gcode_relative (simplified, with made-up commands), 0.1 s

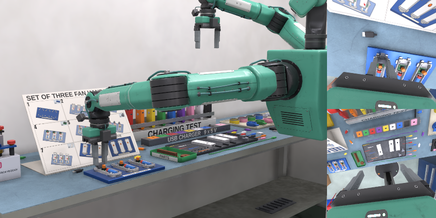R 536 36 1235, 0 0 -100, 0 -100 0, 110. L 490 631 845, 0 0 -100, 0 -100 0, 25. Base. Camera -766 1495 1255, 73 -67 -15, -68 -73 0

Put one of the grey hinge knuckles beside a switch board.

T2 G91 G1 X-0.2 Y-0.3 Z-1.0 A0.0 B0.0 C0.0 S20.6
